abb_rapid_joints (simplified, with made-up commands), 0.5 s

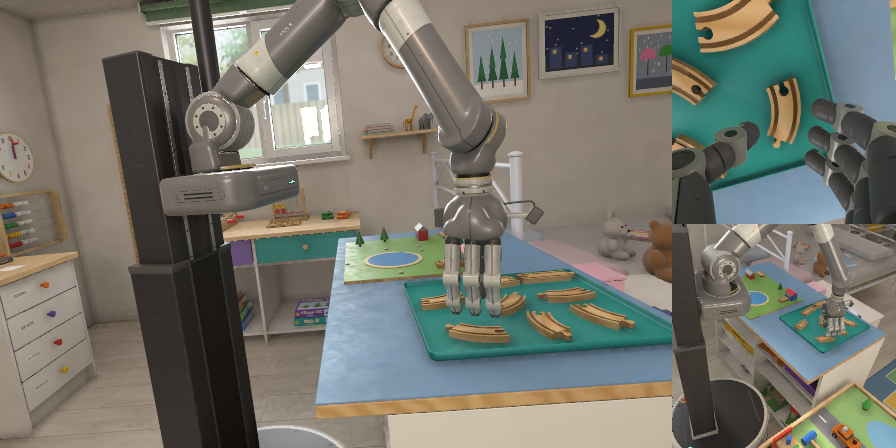R joints -12 47 -25 107 25 39 50, 575 -78 860, -1 0 -100, -10 -99 0, 49, tips 0 -37 175, 30 35 178, 0 35 178, -30 35 178. Torso joints 826. Base. Camera 591 -783 1121, -34 92 -17, 94 33 -10
MoveAbsJ [-11.9,47.5,-25.5,107.0,24.7,39.2,49.7], v10, fine, tool0;
g_MoveTo 49.3;
Set_thumb [0.0,-37.4,175.4];
Set_index [30.3,35.2,177.9];
Set_middle [0.0,35.2,177.9];
Set_ring [-30.3,35.2,177.9];
Set_torso [825.7];
Set_base [0.0,0.0,0.0];

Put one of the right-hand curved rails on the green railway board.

MoveAbsJ [-11.8,48.3,-24.9,106.7,25.4,38.4,49.8], v20, fine, tool0;
g_MoveTo 49.5;
Set_thumb [0.0,-38.0,175.3];
Set_index [30.3,35.3,177.7];
Set_middle [0.0,35.3,177.7];
Set_ring [-30.3,35.3,177.7];
